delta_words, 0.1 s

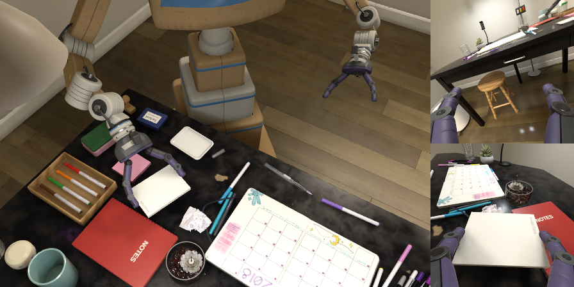R -145 804 469, 53 54 -65, -78 0 -63, 120, tips 0 -69 146, 0 68 146. L 423 858 832, -36 21 -91, -85 32 41, 126, tips 0 75 146, 0 -74 147. Camera 874, 0 80 60, 100 0 0

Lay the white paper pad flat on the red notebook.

R left 11 up 6 near 17 cw 9 close 15t500511502i500482503 L right 0 tipaway 0
